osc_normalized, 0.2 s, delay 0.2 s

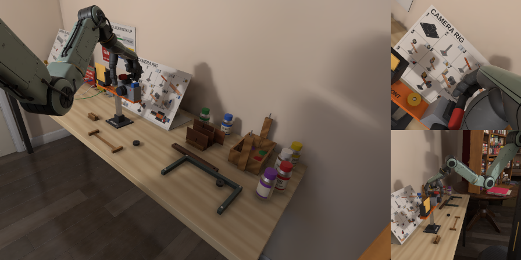R 270 627 1047, 6 -8 -100, 70 72 -1, 84, tips 19 5 149, 31 108 150, 8 108 150, -13 49 79. Base. Camera 405 -323 1354, 18 85 -50, 98 -15 11

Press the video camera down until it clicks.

[0.042, -0.029, -0.001, 0.035, 0.023, 0.000, -0.46, 0.000, 0.000, 0.000, 0.000, 0.000, 0.000, 0.000, 0.000, 0.000, 0.000, 0.000, 0.000, 0.000, 0.000, 0.000]
